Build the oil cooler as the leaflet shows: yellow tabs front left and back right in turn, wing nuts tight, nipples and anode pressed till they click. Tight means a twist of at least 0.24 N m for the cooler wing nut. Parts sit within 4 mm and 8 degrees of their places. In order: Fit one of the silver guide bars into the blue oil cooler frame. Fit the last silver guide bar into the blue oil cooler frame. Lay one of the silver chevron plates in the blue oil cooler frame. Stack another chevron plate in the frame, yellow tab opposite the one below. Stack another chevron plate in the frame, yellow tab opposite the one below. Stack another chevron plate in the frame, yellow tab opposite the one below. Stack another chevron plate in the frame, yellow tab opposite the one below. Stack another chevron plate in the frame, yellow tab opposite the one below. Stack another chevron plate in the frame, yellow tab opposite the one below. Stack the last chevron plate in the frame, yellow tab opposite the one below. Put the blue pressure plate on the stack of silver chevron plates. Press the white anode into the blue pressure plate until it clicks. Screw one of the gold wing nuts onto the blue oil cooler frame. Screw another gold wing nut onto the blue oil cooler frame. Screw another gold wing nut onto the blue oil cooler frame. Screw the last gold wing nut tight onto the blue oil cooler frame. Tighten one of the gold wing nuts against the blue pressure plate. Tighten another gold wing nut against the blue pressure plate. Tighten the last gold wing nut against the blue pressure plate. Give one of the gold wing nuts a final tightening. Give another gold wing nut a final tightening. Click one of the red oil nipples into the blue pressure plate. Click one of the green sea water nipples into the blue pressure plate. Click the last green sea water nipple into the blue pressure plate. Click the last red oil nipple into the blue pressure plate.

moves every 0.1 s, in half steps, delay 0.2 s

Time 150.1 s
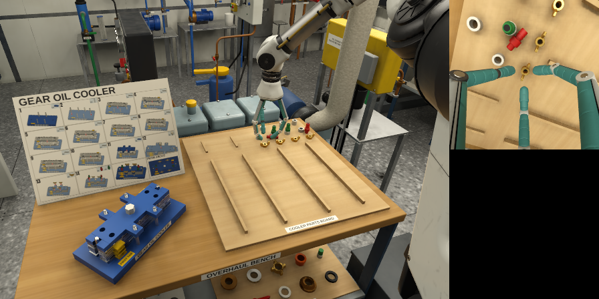C534 R537643487500600500521500402033t500477699i520511699m480512699e588506441

R500514494500496500500
R502530493500490500500
R502542493500490500500
R502540496
R502528496502496499500
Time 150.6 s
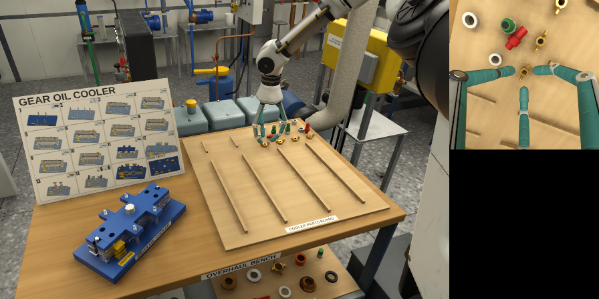C534 R537646486500600499524499403033t500477699i520511699m480512699e587508442

hold
hold
hold
hold
hold
hold
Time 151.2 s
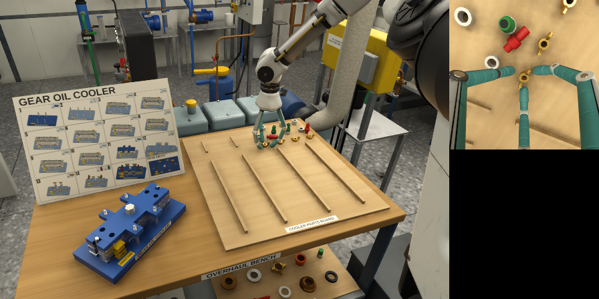C534 R537652486500600500527500404033t500477699i520511699m480512699e585511443

R499496496
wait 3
Rt500502500i498499500m502499500
Rt500504500i496498500m503498500
Rm503498500
Rt500504500i496498500m503498500
Rt500504500i496498500m503498500
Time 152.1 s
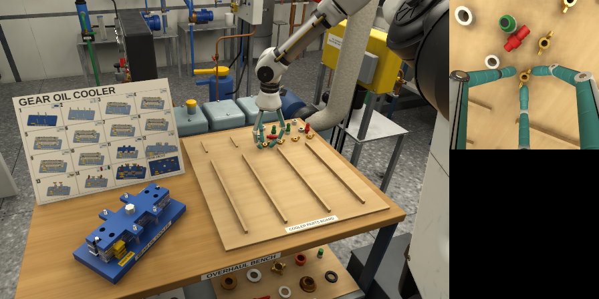C534 R536652486500600500527500404028t500480699i517510699m482510699e585511443

Rt500504500i496498500m503498500
Rt500504500i496498500m503498500
Rt500504500i496498500m503498500
Rt500504500i496498500m503498500
Rt500499500i501500500m504498500
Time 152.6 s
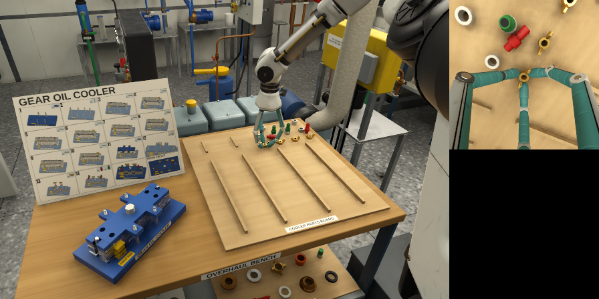C534 R536652486500600500527500404017t500485699i512507699m486508699e585511443

Rt500501500i498498500m501500500
Rt500506498i493495497m505497498
Rt500511496i487492495m509494496
Rt500509497i490493496m508495497
R500494497t500507498
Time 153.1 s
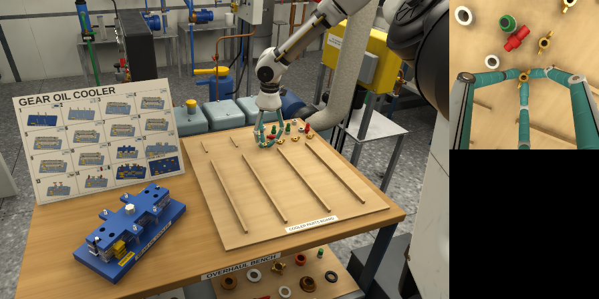C534 R536652486500600500527500404013t500487699i510507700m489507699e585511443

R500478497
R500458497
R500428494500496500500
R496406490500488500500
R483388472500478500500
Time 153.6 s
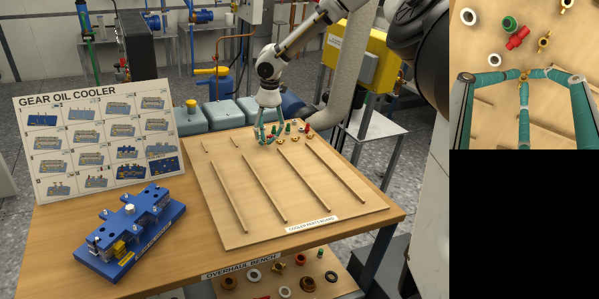C534 R536649486500600500527500404013t500487699i510507699m489507699e586510442

R465388451500466500500
R441414421500458500500
R423450397498454501500t500508497i491493496m508494496
R410480382497452500500t500507498i492493497m507494497e487522509
R407494379499450498500e476538516
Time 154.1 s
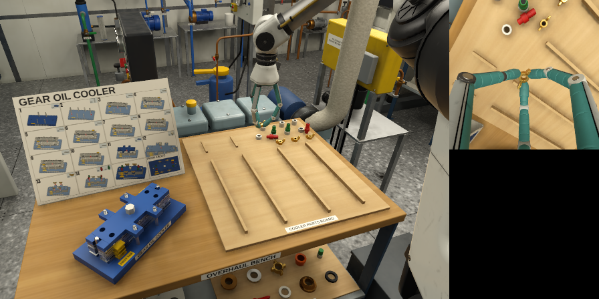C534 R529626476500600501548501412012t500487699i510507699m489507699e593498438

R406498378500446500500
R407498379498444501500i492493496m507495497
R407498379498444501500
R407498379498444501500
R407498379498444501500
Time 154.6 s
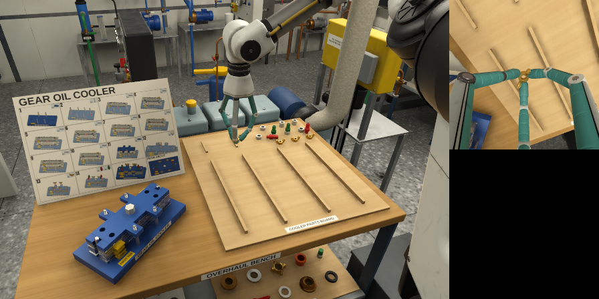C534 R508625450500600500579500439012t500487699i510506699m489506699e588504441

R407498379498442501500
R407498377498442501500
R407498377500444500500
R407496377501446502500
R407496379501446502500e395600483
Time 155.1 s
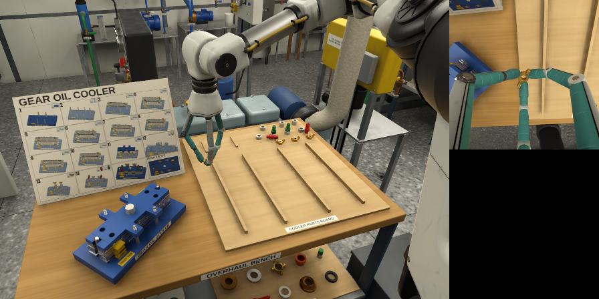C534 R487625423500600499598500479012t500487699i510506699m489506699e574522445

R408496381500448500500
R408498381500450500500
R410500380498452501500
R412500383500456503500
R422504393501462502500
